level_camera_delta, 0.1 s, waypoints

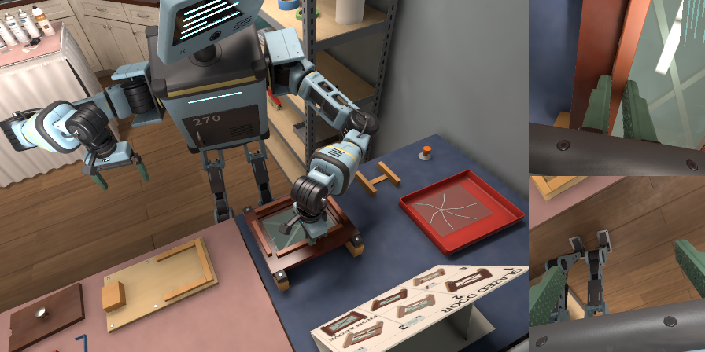R -473 626 605, 0 100 -1, -98 0 -18, 110. L 44 813 496, 0 100 0, -40 0 92, 13. Base. Camera 904, -8 73 68, 99 11 0

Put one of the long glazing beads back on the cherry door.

R500500500501500500500 L499504500500500501509 B500500500
